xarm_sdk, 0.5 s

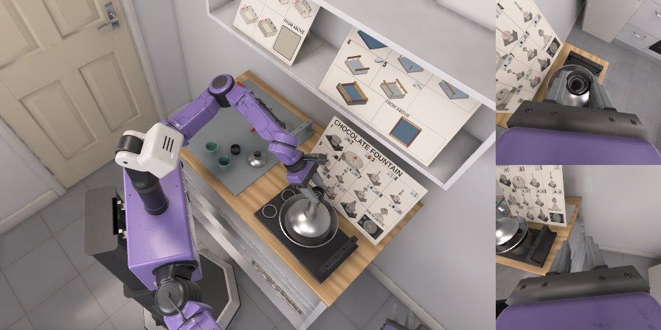R 660 -404 255, 55 65 -53, 76 -65 0, 31. L 530 -22 319, 47 -46 -76, -71 -71 -1, 43. Base. Camera 200 -490 1325, 12 52 -85, 98 -22 0
right.set_servo_cartesian([660.1, -403.9, 255.4, 179.6, -58.1, 49.8])
right.set_gripper_position(282)
left.set_servo_cartesian([530.3, -22.2, 318.6, -179.4, -40.9, -45.5])
left.set_gripper_position(387)
base.move(0.0, 0.0, 0.0)

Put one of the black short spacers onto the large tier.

right.set_servo_cartesian([660.0, -404.0, 255.3, 179.6, -58.1, 49.8])
left.set_servo_cartesian([530.6, -22.7, 311.7, -179.4, -40.8, -45.5])
left.set_gripper_position(299)
base.move(0.2, 0.0, 0.0)
